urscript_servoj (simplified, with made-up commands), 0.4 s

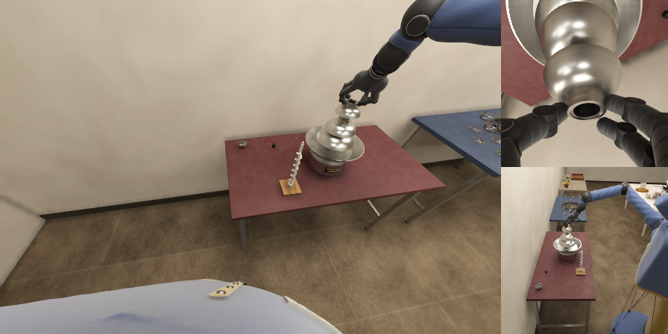R joints 117 39 -112 101 -64 -12 72, 947 -223 412, 58 0 -81, 16 98 12, 36, tips 0 -30 177, 15 32 178, -15 26 177. Torso joints 674. Base. Camera 133 16 768, 64 19 -74, 28 -96 -1
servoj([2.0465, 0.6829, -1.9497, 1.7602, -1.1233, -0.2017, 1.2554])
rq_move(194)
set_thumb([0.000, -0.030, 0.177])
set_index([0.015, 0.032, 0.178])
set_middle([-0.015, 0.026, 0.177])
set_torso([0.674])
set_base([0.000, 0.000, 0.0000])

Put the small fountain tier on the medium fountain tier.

servoj([2.0431, 0.6819, -1.9671, 1.7649, -1.1051, -0.2096, 1.2586])
rq_move(220)
set_thumb([0.000, -0.025, 0.176])
set_index([0.015, 0.024, 0.177])
set_base([0.000, 0.000, 0.0001])
